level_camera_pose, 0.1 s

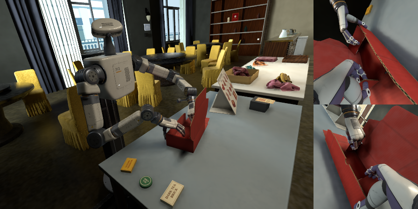R 57 538 773, 18 98 2, 98 -18 9, 84, tips 15 -3 125, 21 95 126, 4 96 125, -12 98 121, -27 96 106. L 220 556 915, 37 90 -22, 43 4 90, 0, tips 16 -37 105, 20 -51 106, 7 -45 63, -10 -43 56, -22 -42 51. Base. Camera 597, -3 40 92, 100 8 0
R514634443518598502598482509084t500500500i500500500m500500500r500500500l500500500 L555639479537590478543504590000t500500500i500500500m500500500r500500500l500500500 B500500500

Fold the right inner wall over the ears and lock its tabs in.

R514639441509600501599491506074t500510501i500497500m500498500r499494500l500497501 L555643479537591479543504590000t505479487i504519486r500501500l501501501
